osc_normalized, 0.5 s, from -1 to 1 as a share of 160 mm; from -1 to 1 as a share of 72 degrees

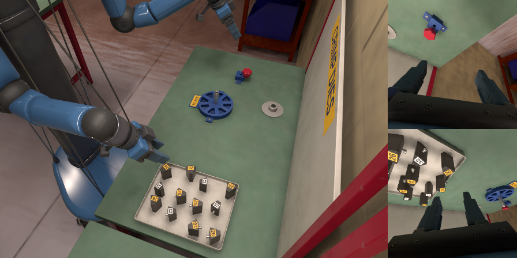R 493 -111 143, 37 44 -82, -76 65 0, 43. L 458 500 203, 42 32 -85, -60 80 0, 94. Camera 788 -462 800, -30 56 -78, 88 47 0

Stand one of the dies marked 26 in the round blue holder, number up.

[0.001, 0.001, -0.269, 0.000, 0.000, 0.000, 0.09, -0.001, -0.001, -0.271, 0.000, 0.000, 0.000, -1.00]
